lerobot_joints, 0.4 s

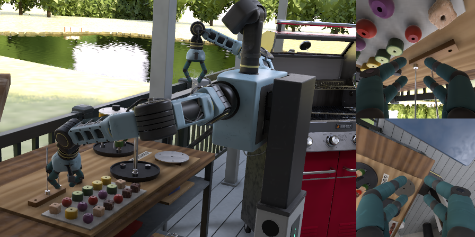R joints 122 68 -97 94 -76 112 -1, 442 -371 339, 0 0 -100, -88 -48 0, 27, tips 19 -22 131, 19 22 131, -19 22 131, -19 -22 131. L joints 50 93 -68 102 -70 44 51, 473 417 97, 44 -33 -84, 60 80 -1, 28, tips 18 22 131, 19 -22 131, -19 -22 131, -19 22 131. Torso joints 746. Base. Camera -467 1403 639, 47 -85 -24, -87 -50 6
{"right_j1.pos": 122.3, "right_j2.pos": 67.8, "right_j3.pos": -97.2, "right_j4.pos": 93.8, "right_j5.pos": -75.7, "right_j6.pos": 111.9, "right_j7.pos": -0.7, "right_grip.pos": 24, "right_thumb_x.pos": 18.6, "right_thumb_y.pos": -21.6, "right_thumb_z.pos": 131.3, "right_index_x.pos": 18.6, "right_index_y.pos": 21.6, "right_index_z.pos": 131.3, "right_middle_x.pos": -18.6, "right_middle_y.pos": 21.6, "right_middle_z.pos": 131.3, "right_ring_x.pos": -18.6, "right_ring_y.pos": -21.9, "right_ring_z.pos": 131.3, "left_j1.pos": 50.2, "left_j2.pos": 93.2, "left_j3.pos": -68.1, "left_j4.pos": 102.3, "left_j5.pos": -70.4, "left_j6.pos": 44.0, "left_j7.pos": 51.1, "left_grip.pos": 25, "left_thumb_x.pos": 18.1, "left_thumb_y.pos": 21.5, "left_thumb_z.pos": 131.2, "left_index_x.pos": 18.6, "left_index_y.pos": -22.3, "left_index_z.pos": 131.0, "left_middle_x.pos": -18.6, "left_middle_y.pos": -22.2, "left_middle_z.pos": 131.0, "left_ring_x.pos": -18.6, "left_ring_y.pos": 22.0, "left_ring_z.pos": 131.0, "t1.pos": 746.1, "forward.pos": 0.0, "left.pos": 0.0, "turn_left.pos": 0.0}

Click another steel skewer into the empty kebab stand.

{"right_j1.pos": 122.4, "right_j2.pos": 68.0, "right_j3.pos": -97.1, "right_j4.pos": 94.1, "right_j5.pos": -75.7, "right_j6.pos": 112.0, "right_j7.pos": -0.6, "right_grip.pos": 24, "right_thumb_x.pos": 18.6, "right_thumb_y.pos": -21.8, "right_thumb_z.pos": 131.3, "right_index_x.pos": 18.6, "right_index_y.pos": 22.0, "right_index_z.pos": 131.3, "right_middle_x.pos": -18.6, "right_middle_y.pos": 22.0, "right_middle_z.pos": 131.3, "right_ring_x.pos": -18.6, "right_ring_y.pos": -22.3, "right_ring_z.pos": 131.3, "left_j1.pos": 50.9, "left_j2.pos": 82.9, "left_j3.pos": -66.5, "left_j4.pos": 89.0, "left_j5.pos": -73.1, "left_j6.pos": 47.0, "left_j7.pos": 49.5, "left_grip.pos": 25, "left_thumb_x.pos": 18.2, "left_thumb_y.pos": 20.8, "left_thumb_z.pos": 131.2, "left_index_x.pos": 18.6, "left_index_y.pos": -22.7, "left_index_z.pos": 131.2, "left_middle_x.pos": -18.6, "left_middle_y.pos": -22.2, "left_middle_z.pos": 130.9, "left_ring_x.pos": -18.6, "left_ring_y.pos": 22.1, "left_ring_z.pos": 131.0, "t1.pos": 746.1, "forward.pos": -0.1, "left.pos": 0.1, "turn_left.pos": 0.0}
